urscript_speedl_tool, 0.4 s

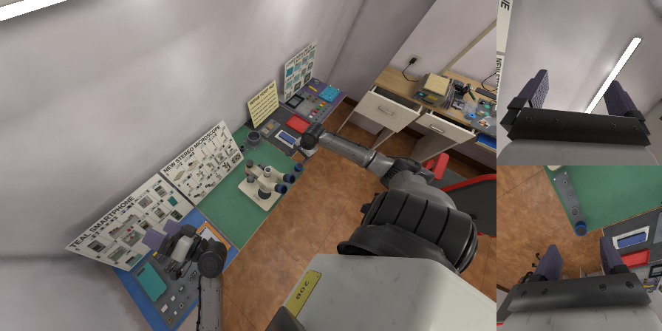R 265 721 428, -2 100 0, -60 -1 80, 64. L -255 514 50, -90 -16 41, -1 -93 -37, 94. Base. Camera 972, 0 89 46, 100 0 0

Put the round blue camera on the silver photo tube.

speedl(in_tool([-0.114, -0.010, 0.246, 0.03, -0.01, -0.38]), a=5) # right
rq_move(81) # right
speedl(in_tool([0.000, 0.000, 0.000, 0.00, 0.00, 0.00]), a=5) # left
rq_move(1) # left
set_base([0.000, 0.000, 0.000])
